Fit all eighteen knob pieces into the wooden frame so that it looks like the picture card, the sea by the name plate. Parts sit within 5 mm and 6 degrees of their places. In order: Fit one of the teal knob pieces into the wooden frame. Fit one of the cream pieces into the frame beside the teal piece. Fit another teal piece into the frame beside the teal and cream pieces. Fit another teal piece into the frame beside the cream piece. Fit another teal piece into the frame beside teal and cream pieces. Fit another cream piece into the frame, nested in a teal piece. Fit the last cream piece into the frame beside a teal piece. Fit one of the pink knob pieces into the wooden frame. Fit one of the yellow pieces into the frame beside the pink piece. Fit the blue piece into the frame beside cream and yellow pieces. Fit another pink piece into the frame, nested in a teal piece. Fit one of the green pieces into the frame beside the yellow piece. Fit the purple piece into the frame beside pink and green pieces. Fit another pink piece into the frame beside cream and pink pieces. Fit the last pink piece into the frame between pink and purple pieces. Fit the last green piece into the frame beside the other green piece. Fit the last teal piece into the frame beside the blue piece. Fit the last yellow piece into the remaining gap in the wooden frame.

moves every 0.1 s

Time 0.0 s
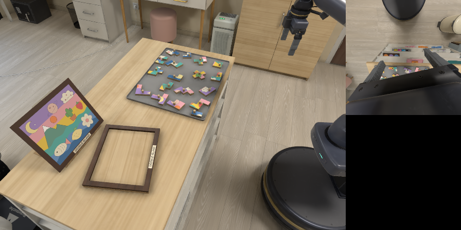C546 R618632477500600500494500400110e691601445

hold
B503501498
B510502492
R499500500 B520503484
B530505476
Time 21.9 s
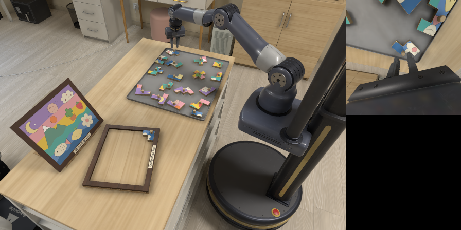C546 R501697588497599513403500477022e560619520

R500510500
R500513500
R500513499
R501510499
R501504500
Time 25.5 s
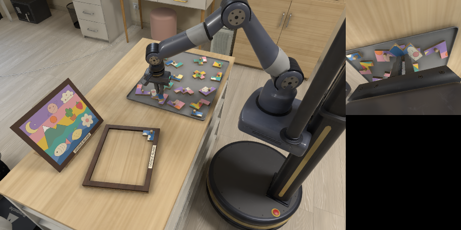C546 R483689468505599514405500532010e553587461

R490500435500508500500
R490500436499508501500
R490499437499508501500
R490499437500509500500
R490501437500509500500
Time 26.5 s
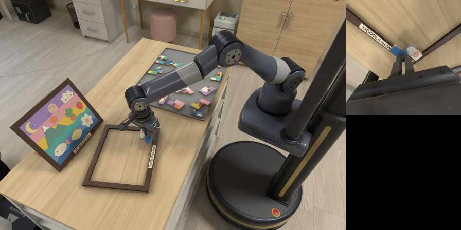C546 R475693408509599512417500556010e544605430

R499504493499501501500
R501501498
hold
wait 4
R501499502
hold
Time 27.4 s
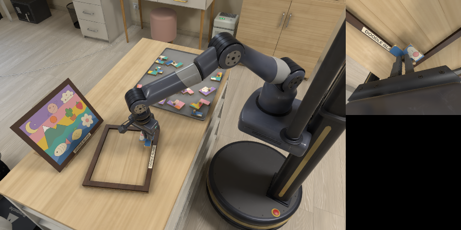C546 R475694407508599511418500557010e544606429

hold
R501499501
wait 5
R501500500
R502502501500501500500
R503504502500502501500
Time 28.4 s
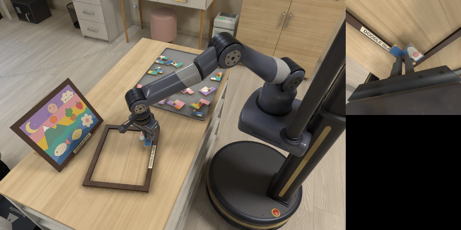C546 R475695407508599511418500557010e543606429

R503505502500502501500
R501504501
R501505501
R501504501
R501504500
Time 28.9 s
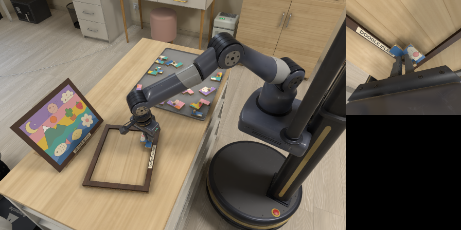C546 R475698408508599511419500558010e543606430

R501503500
R501503500
R501502501
R501503501
R501504501
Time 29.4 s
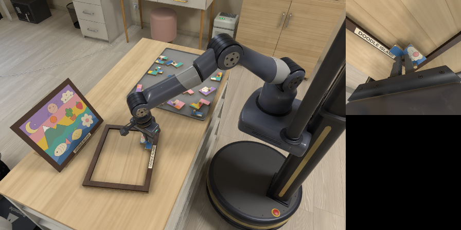C546 R475700407507599511419500558010e543607429

R502504501
R502504501
R502503501
R502503501
R502502501
R501499501
hold
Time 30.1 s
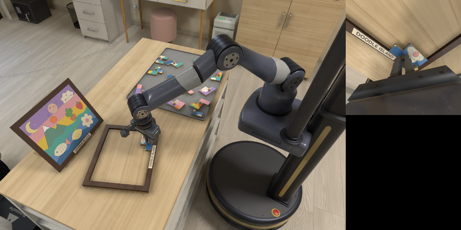C546 R475702407507599511419500558010e542608429

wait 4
R502499502
hold
R502500502
R501501502
R501502502
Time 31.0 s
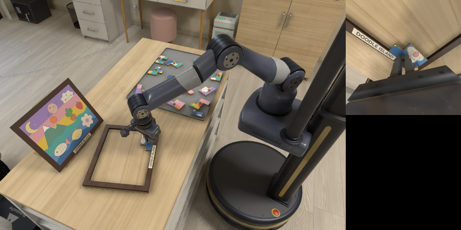C546 R475702407507599511419500558010e542608429

hold
hold
R502497502
R502492502
R501489501
R501491501
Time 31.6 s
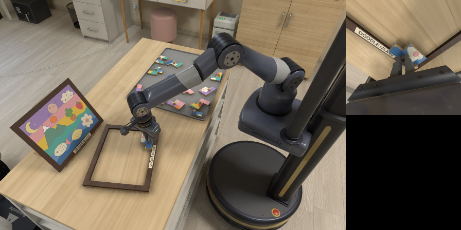C546 R475699408508599511419500558010e543607430

R501494501
hold
hold
hold
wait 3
R501500501502500499500
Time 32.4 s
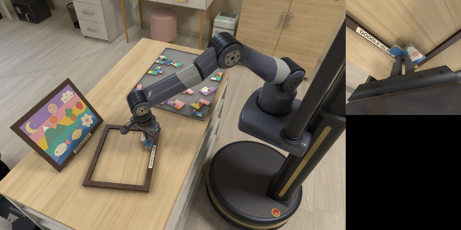C546 R475698408508599511419500558010e543606430

R500502501506500498500
R500503501506500497500
R500503502
R501503502501500500500
R501503502
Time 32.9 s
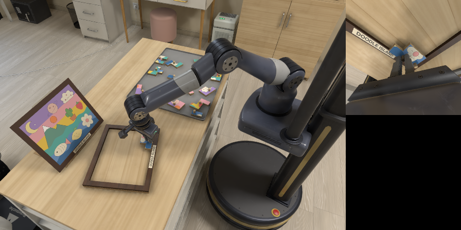C546 R475700408510598517419499558010e542610428

R501504502
R502504502
R502503502
R502502501
R502503501
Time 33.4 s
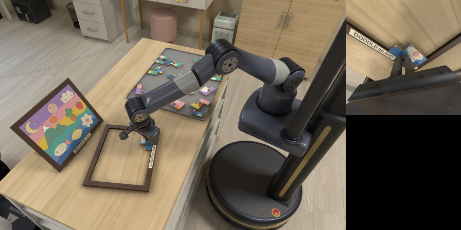C546 R475701408510598517419498558010e541611427

R501499500500500500500
R501499501
hold
hold
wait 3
R502499502
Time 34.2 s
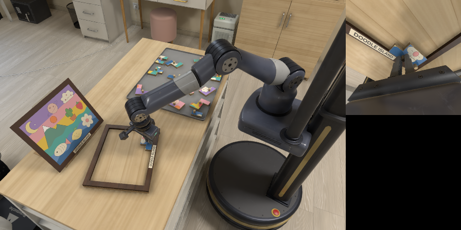C546 R475702408510598517419498558010e541611427

R502500502
hold
R502502501
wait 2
R502497502
R502492502
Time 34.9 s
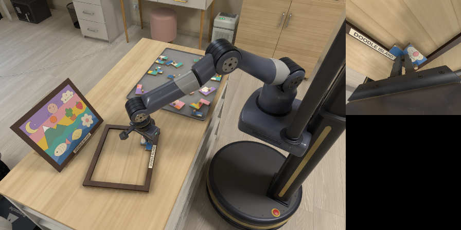C546 R475701408510598517419498558010e542611428

R501489501
R501491501
R501495501
hold
hold
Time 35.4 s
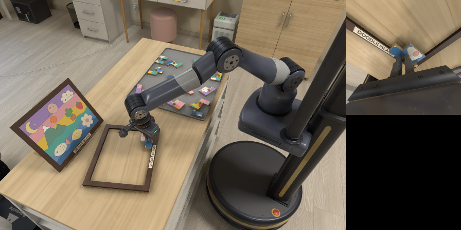C546 R475698408510598517419498558010e542609428

hold
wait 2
R500500501502500499500
R499501500504500497500
R499502500504500496500
R500502501
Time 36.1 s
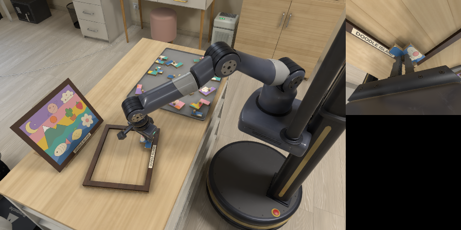C546 R475699408514597521419499558010e540614426

R501502501501500500500
R501503501
R502504501
R502504501
R502503501
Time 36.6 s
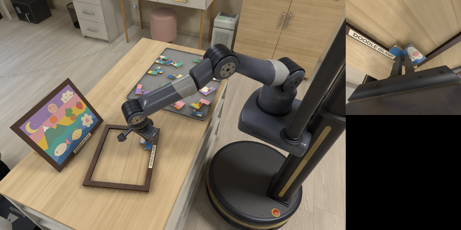C546 R475701408514597522419498558010e540615426

R502503501
hold
R501501501
hold
hold
R501499500
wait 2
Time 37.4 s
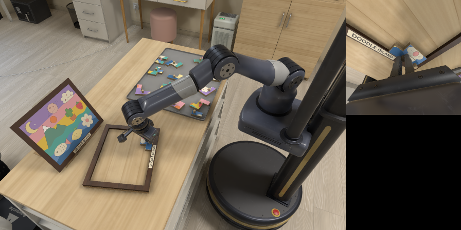C546 R475702408514596522419498558010e540615426

hold
R501499501500500500512
hold
hold
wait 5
R501499499
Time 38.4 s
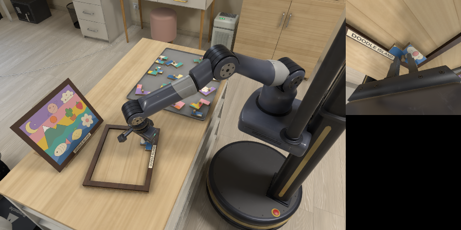C546 R475701408514596522419498558022e540615426

hold
hold
hold
R502496501
R502492501
R502484501
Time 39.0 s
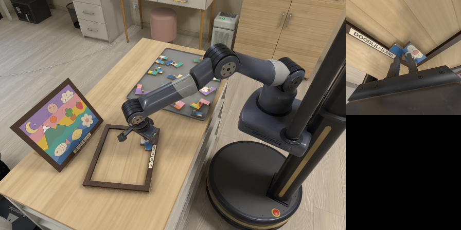C546 R475699408514596522419498558022e540614426

R504477504500501500500
R510476511499503501500
R516480520499505501500
R524487531498507501500
R531494539498509502500
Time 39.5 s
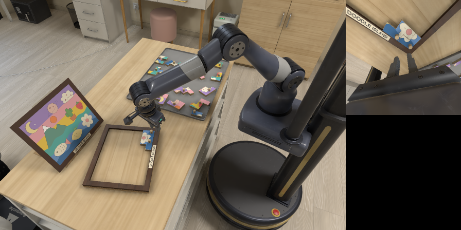C546 R483690419514597519424498565022e546600432

R537497545498510502500
R539498547498511502500
R540498549497511502500
R539498548498511502500
R540499549498512502500
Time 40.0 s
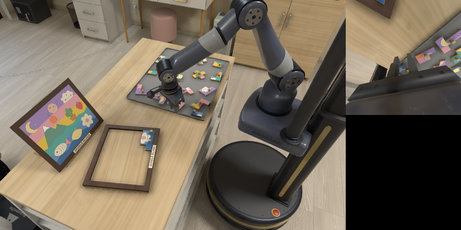C546 R504689445513599511440499580022e560581448

R539499548498511502500
R539499548499511502500
R539499548499511502500
R539499549499511503500
R539499549499511503500
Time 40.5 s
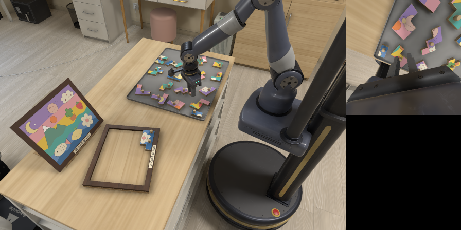C546 R524689472510599505458499591022e575571461

R540499549499511502500
R538499548499511502500
R538500548499511503500
R539500549500511503500
R538500548500511502500
